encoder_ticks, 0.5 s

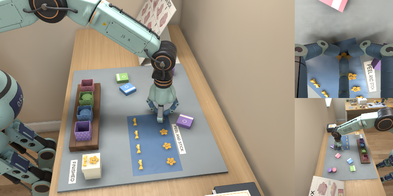R joints 20 58 56 3 58 29, 612 -228 16, 1 0 -100, 64 -77 1, 17, tips 0 -17 132, 15 9 132, -14 8 132. Torso joints 291. Base. Camera 429 -859 673, 15 74 -66, 98 -19 1
2274,2712,2690,2078,2712,2377,17,0,-17,132,15,9,132,-14,8,132,291,0,0,2048

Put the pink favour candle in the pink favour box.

2275,2694,2692,2078,2728,2377,18,0,-17,132,15,9,133,-15,9,133,291,0,0,2048
